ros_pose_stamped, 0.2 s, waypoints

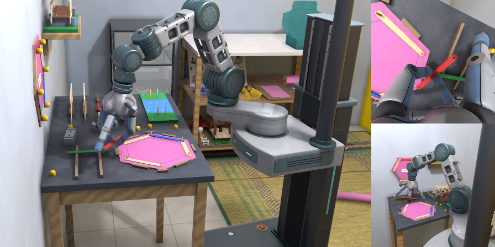R 617 8 838, 17 0 -99, 79 -60 13, 10, tips 0 -15 157, 116 0 145, 0 14 158, -111 0 148. Camera 903 1321 1442, -34 -86 -38, -93 35 4
pose: {position: {x: 0.6166, y: 0.0082, z: 0.8382}, orientation: {x: 0.892, y: 0.445, z: 0.075, w: 0.037}}
gripper: {position: 0.0099}
thumb: {thumb_x: 0.0000, thumb_y: -0.0150, thumb_z: 0.1572}
index: {index_x: 0.1165, index_y: 0.0000, index_z: 0.1448}
middle: {middle_x: 0.0000, middle_y: 0.0139, middle_z: 0.1575}
ring: {ring_x: -0.1110, ring_y: 0.0000, ring_z: 0.1481}

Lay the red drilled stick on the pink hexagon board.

pose: {position: {x: 0.6091, y: 0.0038, z: 0.8370}, orientation: {x: 0.866, y: 0.497, z: 0.053, w: 0.029}}
gripper: {position: 0.0000}
thumb: {thumb_x: 0.0000, thumb_y: -0.0126, thumb_z: 0.1559}
index: {index_x: 0.1169, index_y: 0.0000, index_z: 0.1447}
middle: {middle_x: 0.0000, middle_y: 0.0089, middle_z: 0.1551}
ring: {ring_x: -0.1111, ring_y: 0.0000, ring_z: 0.1480}
